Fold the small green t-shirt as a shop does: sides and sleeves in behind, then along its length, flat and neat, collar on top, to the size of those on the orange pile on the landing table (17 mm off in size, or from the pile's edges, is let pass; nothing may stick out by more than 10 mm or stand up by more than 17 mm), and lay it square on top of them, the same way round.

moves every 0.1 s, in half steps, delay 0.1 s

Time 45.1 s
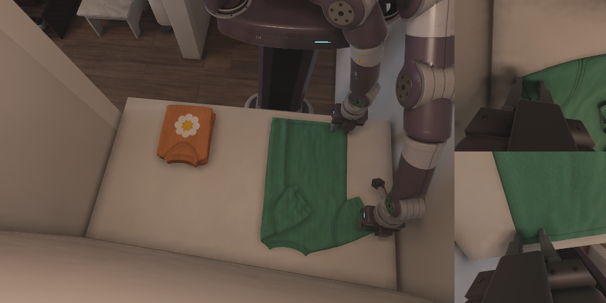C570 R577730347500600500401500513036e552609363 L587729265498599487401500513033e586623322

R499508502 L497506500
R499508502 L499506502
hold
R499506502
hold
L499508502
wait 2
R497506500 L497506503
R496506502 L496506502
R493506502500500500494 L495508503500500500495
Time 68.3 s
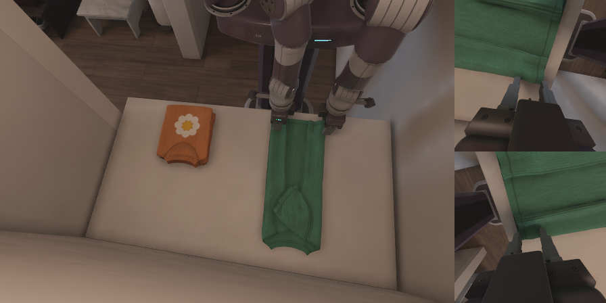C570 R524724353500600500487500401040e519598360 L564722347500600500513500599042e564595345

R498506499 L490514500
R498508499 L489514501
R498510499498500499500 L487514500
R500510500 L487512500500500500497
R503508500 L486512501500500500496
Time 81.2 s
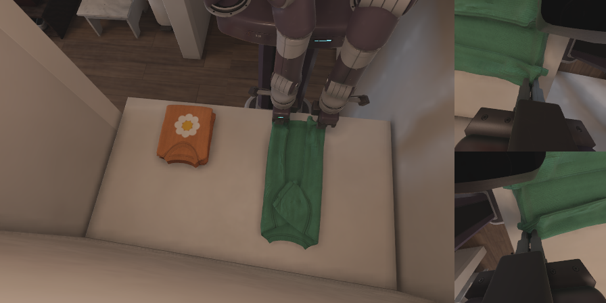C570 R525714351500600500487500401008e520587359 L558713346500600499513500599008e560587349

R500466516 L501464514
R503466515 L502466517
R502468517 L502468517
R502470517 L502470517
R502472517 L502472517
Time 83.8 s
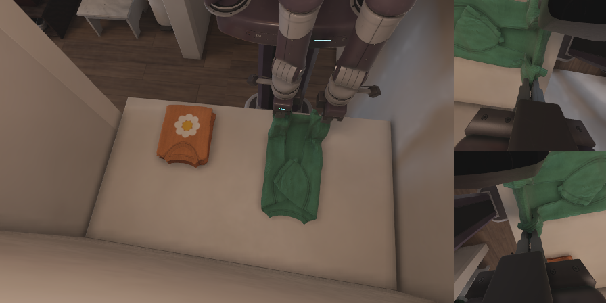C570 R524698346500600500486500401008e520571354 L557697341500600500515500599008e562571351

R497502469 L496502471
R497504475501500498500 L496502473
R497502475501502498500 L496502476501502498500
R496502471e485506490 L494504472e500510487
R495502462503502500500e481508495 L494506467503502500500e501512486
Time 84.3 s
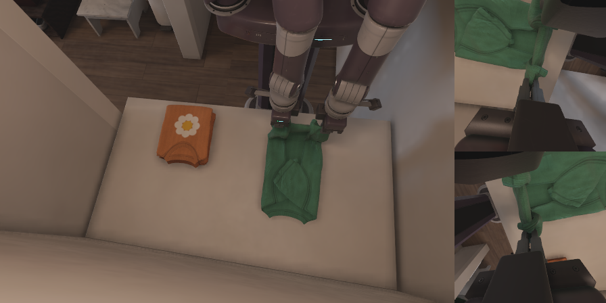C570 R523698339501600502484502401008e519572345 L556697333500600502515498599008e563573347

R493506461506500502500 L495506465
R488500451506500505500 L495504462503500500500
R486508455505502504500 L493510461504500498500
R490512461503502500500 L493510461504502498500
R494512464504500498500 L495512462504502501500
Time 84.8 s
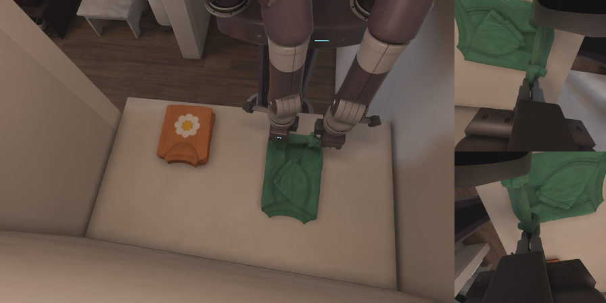C570 R521699328501600506483506402008e514575342 L555699323501600506516494599008e563577342

R494512464504500498500 L494512464504500501500
R494514464503500500500 L494514464504500498500
R492518465504500501500 L494516464504500498500
R494518467 L494518467503500500500
R495518468503500500500 L495520468503500500500
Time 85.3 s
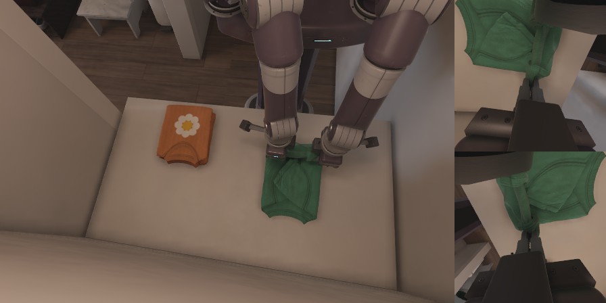C570 R519703318501599510483510402008e510581337 L553702313502599510517489598008e562583335

R494520469504500498500 L495520468503500500500
R494522472504500498500 L494520469503500500500
R494522472 L494520472503500500500
R495520475503500500500 L496520473503500500500
R496520476 L497522475
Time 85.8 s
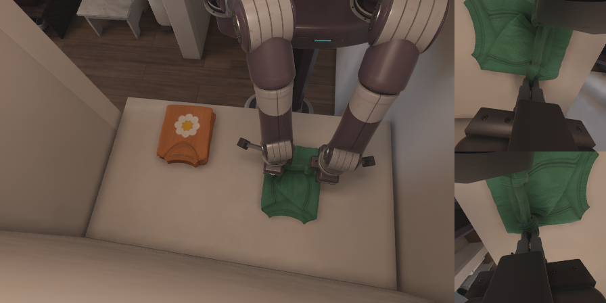C570 R518708309502599514483514402008e508590333 L551707304502599514517486598008e561591329

R496522476503500500500 L496524476501500498500
R495522478 L496522479501500498500
R495522481 L497522482503500500500
R497522485500500500500 L497520482
R497520485 L497520487
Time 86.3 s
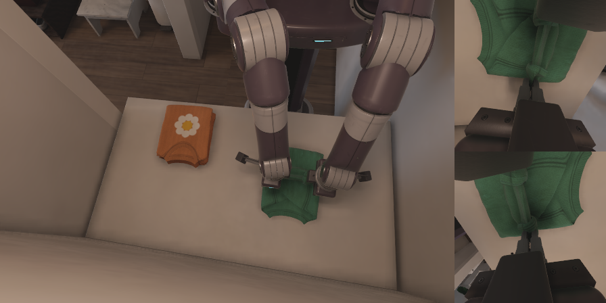C570 R517714302503599517484517403008e506600329 L550714297503598517517482597008e561602324

R497520487 L497520487
R498518490 L498520490
R496516492 L498518490
R498514493 L498514490
R498510496 L498510496
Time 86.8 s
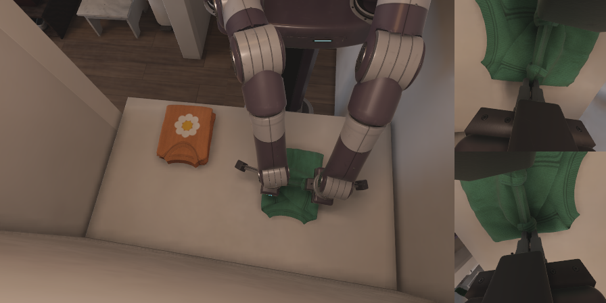C570 R516718299503599517484517403008e506605328 L549718293502598517517483597008e561607323

hold
hold
hold
hold
hold
R500502497501500498500 L500500497
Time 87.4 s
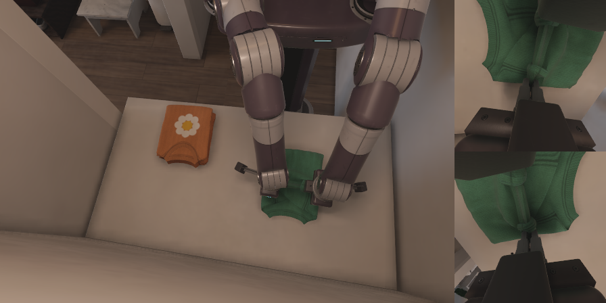C570 R516720298503599517484517403008e505607328 L549719293502599517517483597008e561608323

R499502494 L498500493501500498500
R498502490503502500500 L498502490
R496502489 L498502490501500498500
R496504489503500500500 L499504489
R498506490 L497504487503500500500
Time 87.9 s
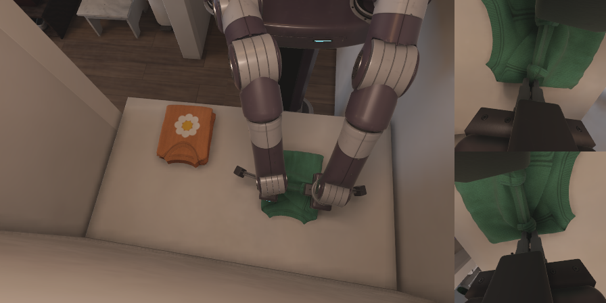C570 R515720296503598519483519403008e505609328 L549719290503598518516482597008e560610322

R499506489503500500500 L498506490
R498508490 L499506489
R499508492 L501508493501500498500
R499508494 L499508494
R500504497500500500500
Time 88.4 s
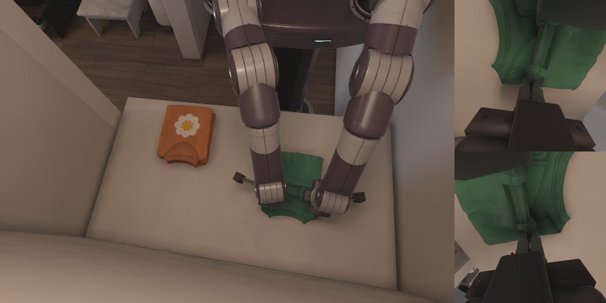C570 R515722293504598521483521404008e504615327 L548721287504598520516479596007e560614321

hold
hold
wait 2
R499502502500500500505 L500500503500500500505
R499502502497500500500 L500500503499500502500
R500500503494500501510 L500502503493500502508
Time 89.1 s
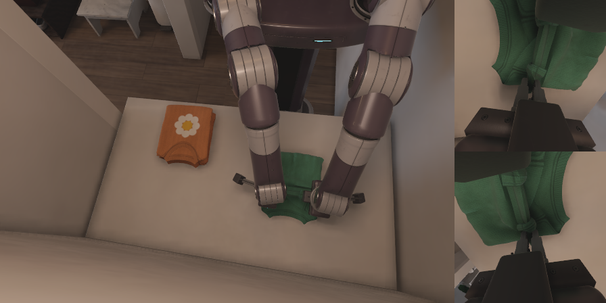C570 R515722292504598521483521404013e503616327 L548721287504598520516480597013e560615321

R502500501489500501500 L500502503490500502500
R502500501487500503509 L499500502487500503508
R499500502487500503500 L499500502487500503500
R499500502486500501508 L500502500486500501508
R499502502486500501500 L500502500486500501500
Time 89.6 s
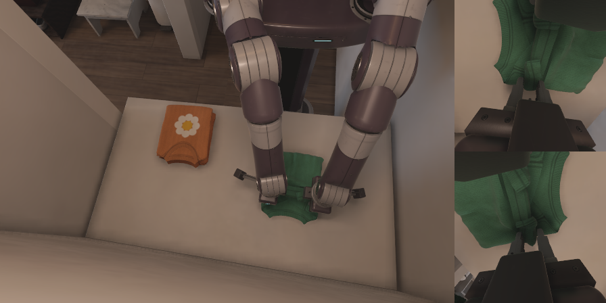C570 R515722293502600509483509402037e505609328 L548722287501600509517491598037e560610322

R500500503487500503505 L500500503487502503505
R502500501489500501500 L500500503490500502500
R502500501492500501500 L499500502493500502500
L500502503496500502500
R499500502499500502500 L499502502497500500500
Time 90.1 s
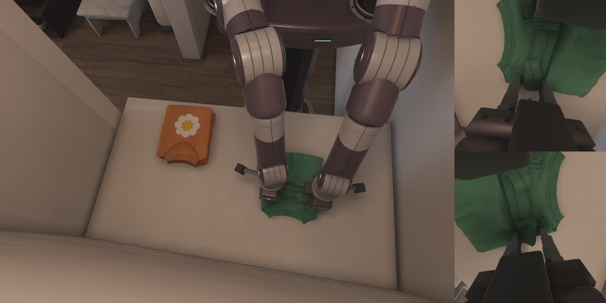C570 R515722293501600501483501402042e506606328 L548721287500600501517499599042e561608324

hold
R500502503
L502500501
R500500503497500500504 L500498503500500500505
R502498504494500501500 L499496504494500501500
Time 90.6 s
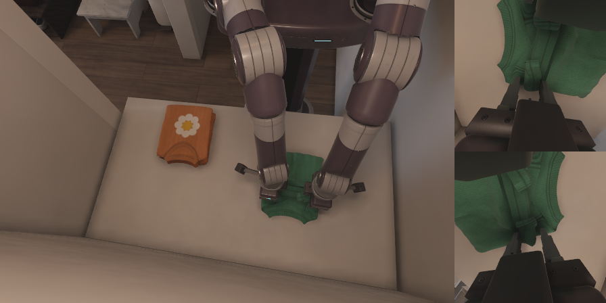C570 R515722293500600500483500402042e506606329 L548722287500600500517500599042e561607324

R503496505492500501508 L498494506490500502512
R503494505487500503500 L499494507489500501500
R503494505486500504507 L499494507486500501508
R503496505483500504500 L499496507483500502500
R505500507482500503500 L499500507483500502500
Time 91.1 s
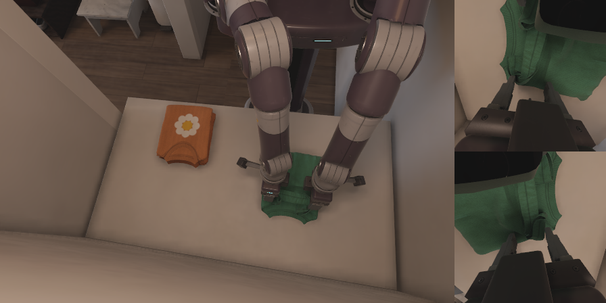C570 R516721293498599490483490402061e508602330 L548720288498600490517510598062e560603326

R504504508485500503500 L499504507485500503500
R504506508486500501500 L499508507486500501500
R504510508489500501500 L501510506489500501500
R502510504492500501500 L499508504490500502500
R498506499494500501500 L498506499
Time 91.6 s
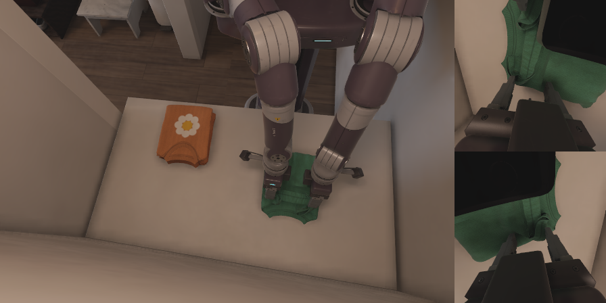C570 R517722295496597478483477404061e511601331 L548721289496597478517523596062e560603330

R496502492 L499502492
R496500486 L497502487
R496500483 L497500485
R497500482 L497500482
R498502480 L498500480
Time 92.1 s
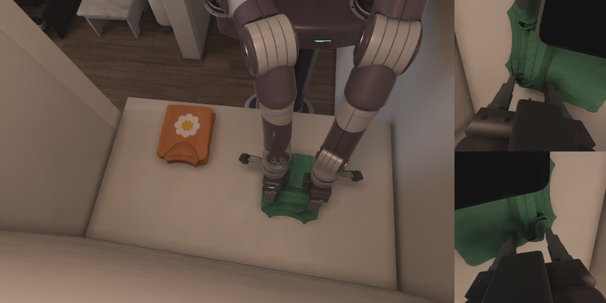C570 R516722292496597476483476404061e511602331 L547722286496597477517524596062e560604330

R496500476 L496502479
R493500476 L495500478
R495500475 L496500476
R496500473 L496500476
R496500473 L496500476
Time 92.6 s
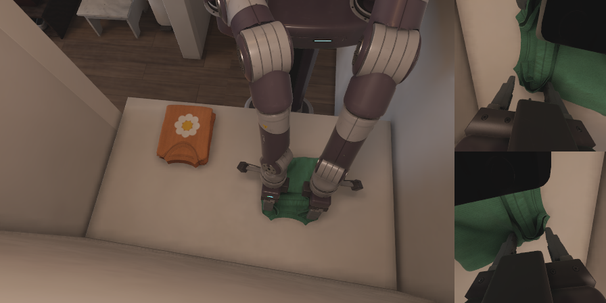C570 R515722285496597476483476404061e509604329 L546722280496597477517524596062e560606327

R495502475 L496500476
R495500475 L496502473
R496500473 L496502473
R496502473 L495502475
R494502472 L495502475
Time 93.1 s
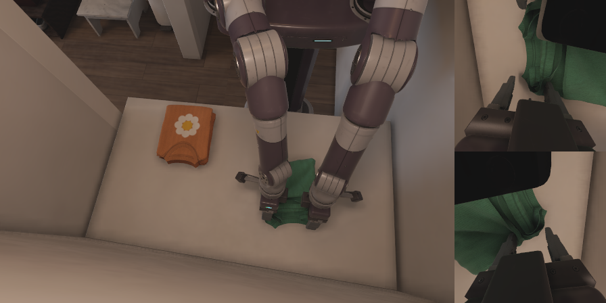C570 R513723277496597477484476404061e507609328 L545722272496597477516524596062e560610324

R493502474 L496500473
R495500475 L497500475
R496502476 L496502476
R496500479 L496500479
R497498482 L497498482
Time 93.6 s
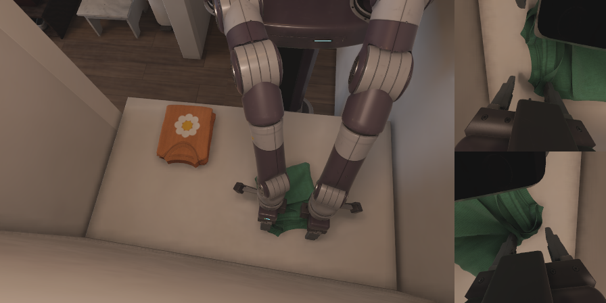C570 R512723270496597477484476404061e505614328 L544722265496597477517524596062e560614322

R497494485 L497496485
R497492487 L496492489
R498488490 L498486490
R498486493 L498486493
R499488494 L499488494
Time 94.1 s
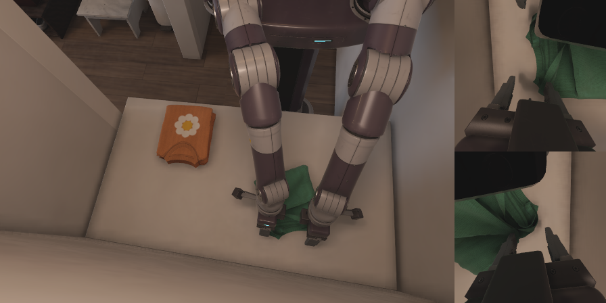C570 R512720267496597476484476404061e504615328 L543720261496597476517524596062e560615321

hold
L500498500
R500500503
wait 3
L500500503
hold
hold
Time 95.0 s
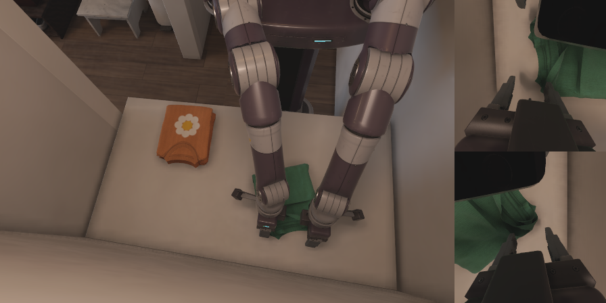C570 R512719266496597476483476404061e504614327 L543719261496597476517524596062e560614321

L498496512503496500500
L498492522504494501500
L497490529506492499500
L496490533507490501500
L496490536507488501500
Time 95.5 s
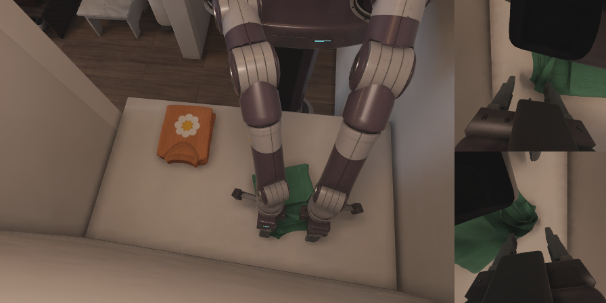C570 R512719266496597476483476404061e504614327 L542717265497598479512521597062e559611322

L497494539510486500500
L496496543510486500500
L495496545510486500500
L495500547513486500500
L495504550513484500500
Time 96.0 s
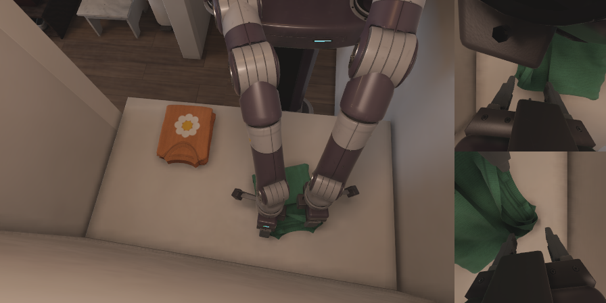C570 R512719266496597476483476404061e504614327 L541715276499599487499513599062e558605324

L495506550510484500500
L495510550510486500500
L495510545510486500500
L497514539511488499500
L498516527508492499500
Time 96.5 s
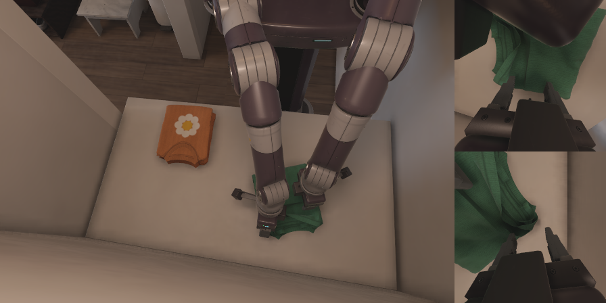C570 R512719266496597476483476404061e504614327 L540717288500600497485503599062e556603326

L499520520504494501500
L499524514
L498524509500500500500
L498514506
hold
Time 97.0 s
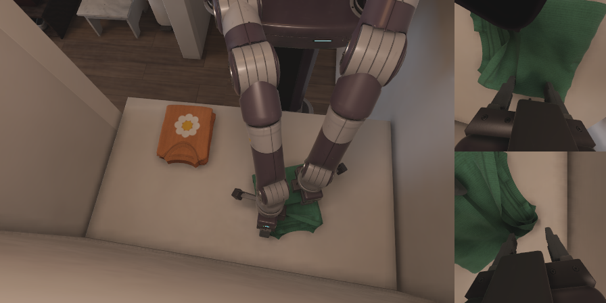C570 R512719266496597476483476404061e504614327 L540722292500600500482500598062e554607326

hold
L502502501
hold
hold
L499502502
L499504502
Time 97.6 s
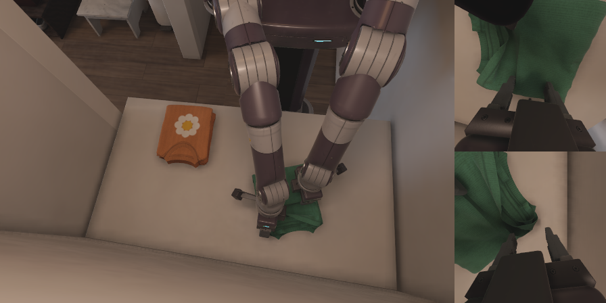C570 R512719266496597476483476404061e504614327 L540723292500600500482500598062e554607326

hold
L502504501
L500504503
L500504503
L499504502
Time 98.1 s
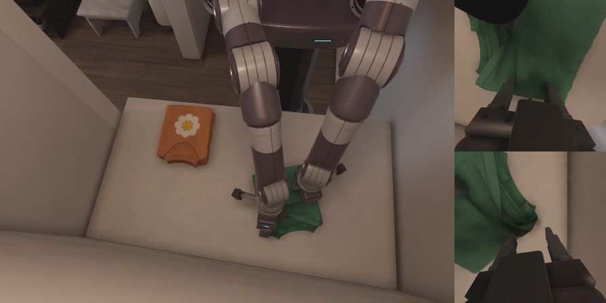C570 R512719266496597476483476404061e504614327 L540723292500600500482500598062e554607326

L500504500
L500504503
L500504503
L500504503
hold
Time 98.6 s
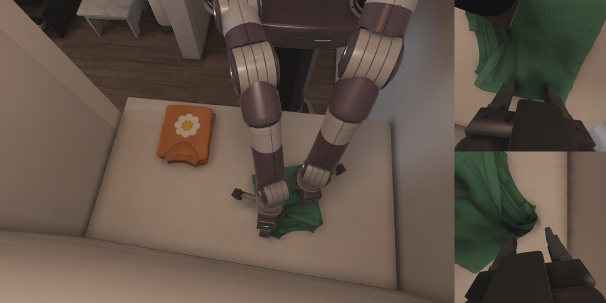C570 R512719266496597476483476404061e504614327 L540724292500600500482500598062e554608326

L502504501
hold
L499504502
L499504502
hold
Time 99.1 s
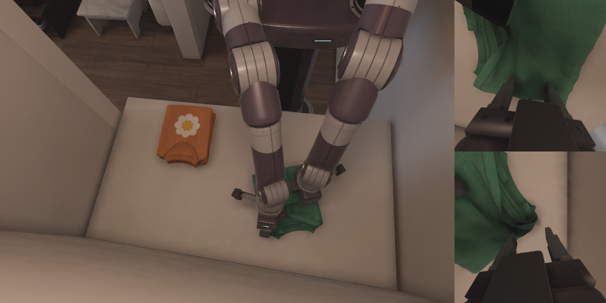C570 R512719266496597476483476404061e504614327 L540725292500600500482500598062e554609326

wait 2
R500504503499496502500 L499502502
R503506503499492502500 L499504502
R504508501500488500500 L502504501
R504508501500486500500 L502504501
R504508501500486500500 L500506503
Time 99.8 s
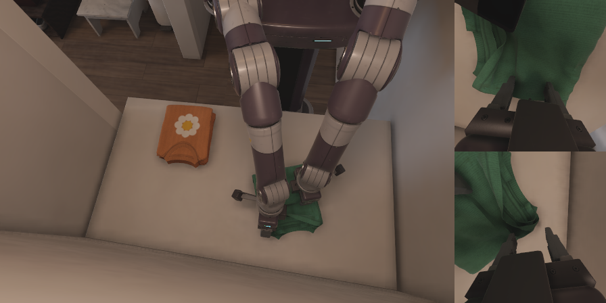C570 R512720266497597476490476403061e504615327 L540726292500600500482500598062e554610326

R504508501498488499500 L499506502
R504508501498488499500
R504506501500490500500 L500504503
hold
R502502501500498500500
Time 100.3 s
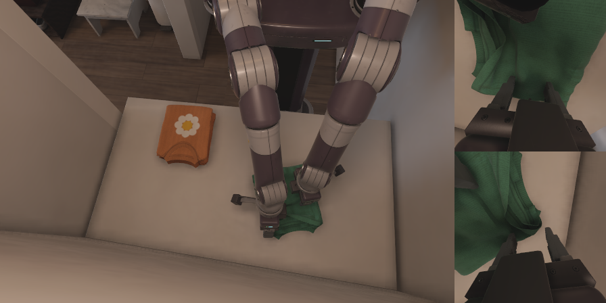C570 R513722266500597476500476403061e504616327 L540727292500600500482500598062e554610326

hold
hold
hold
L500502503
L499502507
L497502510
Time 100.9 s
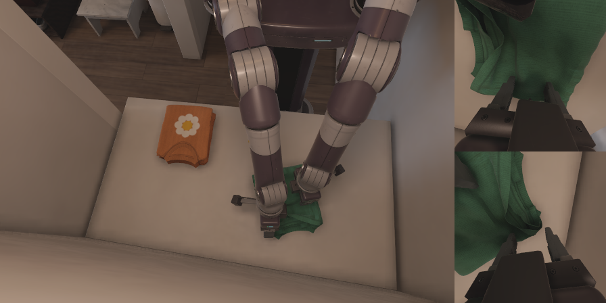C570 R513722266500597476501476403061e504617327 L540727293500600500482500598062e554610326

L497504513
L499504514
L497502516
L497502516
L497504516
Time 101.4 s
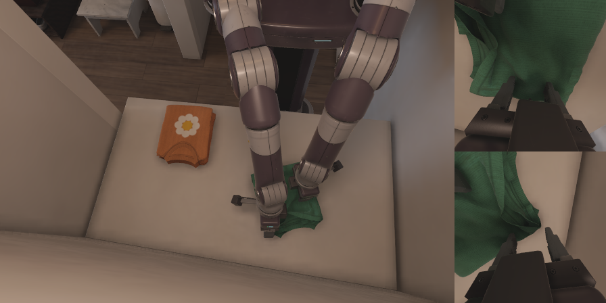C570 R513722266500597476501476403061e504617327 L539727296500600500482500598062e553610327

L497504516
L497502516
L499502514
L498504512
hold
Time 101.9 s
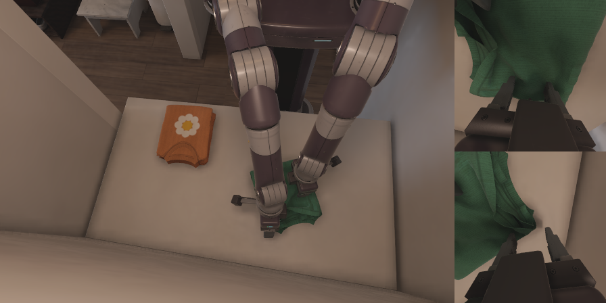C570 R513722266500597476501476403061e504617327 L539727299500600500482500598062e552608328

hold
hold
hold
hold
L500504503
hold
L500506503
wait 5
L500506503
hold
hold
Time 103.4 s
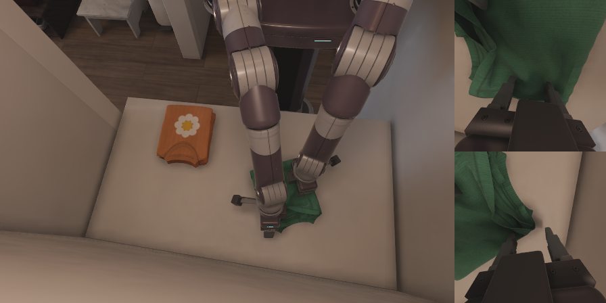C570 R513722266500597476501476403061e504617327 L538728300500600500482500598062e552609328

hold
hold
hold
hold
L500506503
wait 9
R502500501500498500500
R503500500497496500500
R506500499497494500500
R506500499497492500500
R505500497497490500500
